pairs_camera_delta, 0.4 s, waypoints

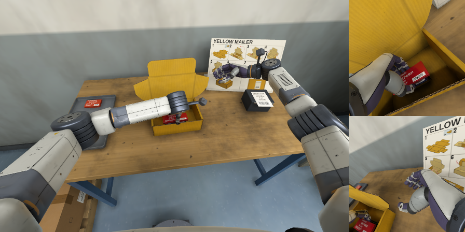R 225 -199 719, -85 44 28, -17 -74 65, 54, tips 15 12 124, 21 81 126, 4 82 125, -12 82 122, -27 84 109. L 9 5 704, 0 66 75, 17 74 -65, 40, tips 15 -19 124, 21 -74 125, 4 -74 125, -13 -74 121, -27 -70 110. Base. Head -2 49. Camera 580, 0 -66 -75

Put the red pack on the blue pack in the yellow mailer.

R: position x=+1 y=+0 z=+0 grip=+1 thumb thumb_x=+0 thumb_y=+0 thumb_z=+0 index index_x=+0 index_y=+1 index_z=+0 middle middle_x=+0 middle_y=+0 middle_z=+0 ring ring_x=+0 ring_y=+0 ring_z=+0 little little_x=+0 little_y=+0 little_z=+0 | L: position x=+0 y=+2 z=+1 rotation rx=+0.1 ry=-0.4 rz=-0.4 grip=-15 thumb thumb_x=+0 thumb_y=-13 thumb_z=-2 index index_x=+1 index_y=+7 index_z=-1 middle middle_x=+0 middle_y=+4 middle_z=-1 ring ring_x=+0 ring_y=+3 ring_z=-1 | base forward=+0 left=+0 turn_left=+0.0
